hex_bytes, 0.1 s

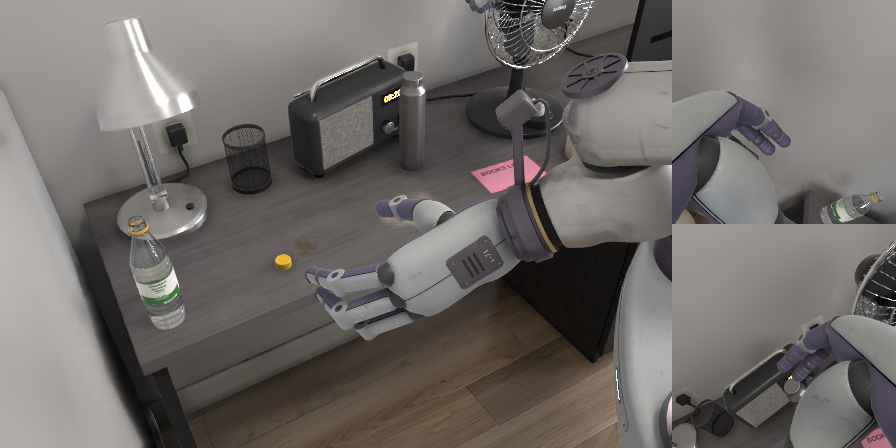R 181 362 937, -82 57 -7, 5 20 98, 84, tips 17 1 137, 27 101 138, 6 102 138, -16 102 134. L -7 407 451, -61 43 67, 64 -24 73, 86, tips 17 0 137, 27 -101 138, 5 -105 138, -17 -104 134. Camera 745, -4 64 77, 100 7 0

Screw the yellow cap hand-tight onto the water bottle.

7F17CC8E383B7A276166E7FF8298017FC7CD7FD8007D78008037DA8007D87B29158477AE81B3D38008747F47FE7F37F0800800800800800800
